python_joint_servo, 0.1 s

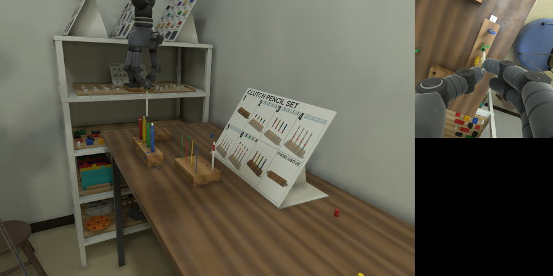R joints 126 18 -111 116 -67 27 -3, 625 23 282, 0 -1 -100, -99 -17 1, 2, tips 0 -11 177, 15 8 177, -15 19 178. Torso joints 629. Base. Camera 178 -846 412, 62 72 -32, 77 -64 5
arm.servo_j([2.206, 0.316, -1.941, 2.027, -1.178, 0.472, -0.050])
arm.gripper.move(0.002)
arm.move_thumb(0.000, -0.011, 0.177)
arm.move_index(0.015, 0.008, 0.177)
arm.move_middle(-0.015, 0.019, 0.178)
torso.move(0.629)
base.move(0.000, 0.000, 0.000)

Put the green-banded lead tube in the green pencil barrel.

arm.servo_j([2.190, 0.315, -1.958, 2.046, -1.158, 0.427, -0.038])
arm.gripper.move(0.000)
arm.move_thumb(0.000, -0.009, 0.177)
arm.move_index(0.015, 0.004, 0.175)
